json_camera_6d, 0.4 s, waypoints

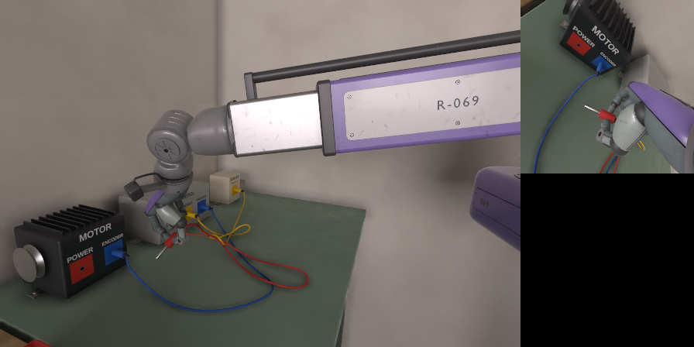R -164 137 579, 30 92 26, -73 4 69, 0, tips 18 35 104, 19 59 104, 7 33 70, -8 28 65, -17 31 57. Base. Camera 348, 3 -97 -22
{"arm": {"position": [-0.164, 0.137, 0.579], "rotation": [-0.620, 0.392, -0.680, -0.727, 0.038, 0.685], "gripper": 0.000, "thumb": [0.018, 0.035, 0.104], "index": [0.019, 0.059, 0.104], "middle": [0.007, 0.033, 0.070], "ring": [-0.008, 0.028, 0.065], "little": [-0.017, 0.031, 0.057]}, "base": [0.000, 0.000, 0.000]}

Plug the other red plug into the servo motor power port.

{"arm": {"position": [-0.193, 0.153, 0.548], "rotation": [-0.962, 0.078, -0.261, -0.269, -0.134, 0.954], "gripper": 0.001, "thumb": [0.019, 0.050, 0.094], "index": [0.022, 0.043, 0.093], "middle": [0.007, 0.033, 0.070], "ring": [-0.008, 0.029, 0.064], "little": [-0.016, 0.031, 0.058]}, "base": [0.000, 0.000, 0.000]}
